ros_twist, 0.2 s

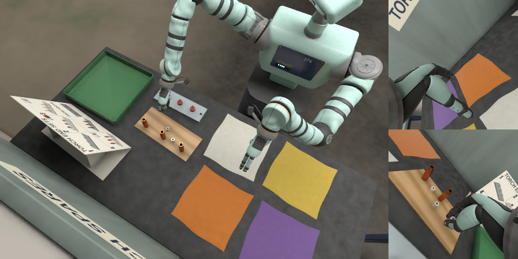R 449 -438 106, 0 0 -100, 100 4 0, 5, tips 14 29 104, 17 43 105, 3 50 105. L 552 -19 267, 0 0 -100, -100 0 0, 81, tips 13 10 103, 18 -89 104, 3 -89 105. Base. Camera 874 -79 1028, -38 -19 -91, -47 88 2

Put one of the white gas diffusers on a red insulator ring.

right_twist: {linear: {x: -0.133, y: -0.075, z: 0.012}, angular: {x: 0.00, y: 0.01, z: 0.30}}
right_gripper: {position: 0.000}
right_thumb: {thumb_x: 0.000, thumb_y: 0.000, thumb_z: 0.000}
right_index: {index_x: 0.000, index_y: 0.000, index_z: 0.000}
right_middle: {middle_x: 0.000, middle_y: 0.000, middle_z: 0.000}
left_twist: {linear: {x: 0.000, y: 0.000, z: 0.000}, angular: {x: 0.00, y: 0.00, z: 0.00}}
left_gripper: {position: 0.081}
left_thumb: {thumb_x: 0.000, thumb_y: 0.000, thumb_z: 0.000}
left_index: {index_x: 0.000, index_y: 0.000, index_z: 0.000}
left_middle: {middle_x: 0.000, middle_y: 0.000, middle_z: 0.000}
cmd_vel: {linear: {x: 0.000, y: 0.000}, angular: {z: 0.00}}
